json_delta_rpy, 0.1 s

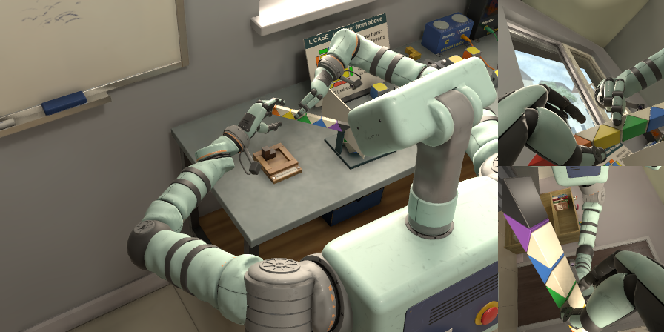R 568 -109 994, 9 66 -75, -68 59 44, 12, tips 13 22 104, 13 55 105, 5 38 53. L 581 -62 1000, 19 -90 -40, -31 33 -89, 24, tips 13 -14 104, 13 -64 105, 6 -37 56. Base. Camera -285 483 1850, 62 -33 -71, -47 -88 0

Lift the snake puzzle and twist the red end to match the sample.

{"right": {"position": {"x": 4.9, "y": -0.2, "z": 0.8}, "rotation": {"roll": -0.2, "pitch": -3.3, "yaw": 0.5}, "grip": 0.00}, "left": {"position": {"x": -1.4, "y": 5.9, "z": 2.2}, "rotation": {"roll": -0.9, "pitch": 0.3, "yaw": -0.3}, "grip": 0.40, "middle": {"middle_x": 0.8, "middle_y": 0.3, "middle_z": 2.0}}}
